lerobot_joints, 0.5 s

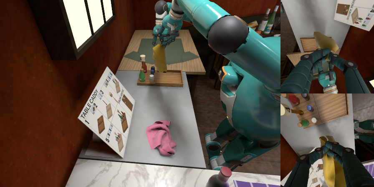R joints 99 73 -59 92 107 -102 -121, 489 -260 305, -1 12 -99, -97 24 3, 0, tips 0 -7 145, 12 2 147, -12 5 147. L joints 133 41 -77 86 -69 73 78, 468 -99 416, 28 -37 -89, 96 6 27, 0, tips 0 6 146, 12 -1 146, -12 -4 148. Torso joints 464. Base. Camera 484 719 711, 11 -78 -61, -99 -11 -4
{"right_j1.pos": 98.9, "right_j2.pos": 72.9, "right_j3.pos": -59.5, "right_j4.pos": 91.6, "right_j5.pos": 107.4, "right_j6.pos": -101.9, "right_j7.pos": -120.8, "right_grip.pos": 0, "right_thumb_x.pos": 0.0, "right_thumb_y.pos": -7.0, "right_thumb_z.pos": 145.1, "right_index_x.pos": 11.5, "right_index_y.pos": 2.3, "right_index_z.pos": 147.0, "right_middle_x.pos": -11.5, "right_middle_y.pos": 5.1, "right_middle_z.pos": 146.5, "left_j1.pos": 132.5, "left_j2.pos": 40.7, "left_j3.pos": -77.1, "left_j4.pos": 85.9, "left_j5.pos": -68.9, "left_j6.pos": 73.1, "left_j7.pos": 78.3, "left_grip.pos": 0, "left_thumb_x.pos": 0.0, "left_thumb_y.pos": 6.2, "left_thumb_z.pos": 145.8, "left_index_x.pos": 11.5, "left_index_y.pos": -1.1, "left_index_z.pos": 146.4, "left_middle_x.pos": -11.5, "left_middle_y.pos": -3.5, "left_middle_z.pos": 147.9, "t1.pos": 463.5, "forward.pos": 0.0, "left.pos": 0.0, "turn_left.pos": 0.0}

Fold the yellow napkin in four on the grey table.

{"right_j1.pos": 97.9, "right_j2.pos": 74.6, "right_j3.pos": -58.6, "right_j4.pos": 91.9, "right_j5.pos": 108.5, "right_j6.pos": -101.3, "right_j7.pos": -122.0, "right_grip.pos": 19, "right_thumb_x.pos": 0.0, "right_thumb_y.pos": -25.0, "right_thumb_z.pos": 145.0, "right_index_x.pos": 11.5, "right_index_y.pos": 21.8, "right_index_z.pos": 146.0, "right_middle_x.pos": -11.5, "right_middle_y.pos": 23.4, "right_middle_z.pos": 146.5, "left_j1.pos": 134.9, "left_j2.pos": 39.9, "left_j3.pos": -76.4, "left_j4.pos": 86.3, "left_j5.pos": -70.8, "left_j6.pos": 71.4, "left_j7.pos": 81.3, "left_grip.pos": 0, "left_thumb_x.pos": 0.0, "left_thumb_y.pos": -9.9, "left_thumb_z.pos": 137.8, "left_index_x.pos": 11.5, "left_index_y.pos": 10.7, "left_index_z.pos": 141.1, "left_middle_x.pos": -11.5, "left_middle_y.pos": 10.6, "left_middle_z.pos": 141.3, "t1.pos": 463.4, "forward.pos": 0.0, "left.pos": 0.0, "turn_left.pos": 0.0}
